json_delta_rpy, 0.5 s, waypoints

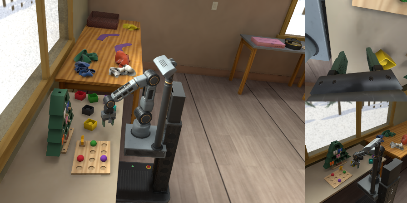R 314 95 96, 0 -1 -100, 92 38 0, 52. Base. Camera 221 1678 1261, -11 -85 -51, -99 5 13

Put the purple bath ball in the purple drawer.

{"arm": {"position": {"x": -1.1, "y": 202.1, "z": -4.5}, "rotation": {"roll": 1.0, "pitch": 0.0, "yaw": 0.0}}, "base": {"forward": 0.1, "left": 0.0, "turn_left": 0.0}}
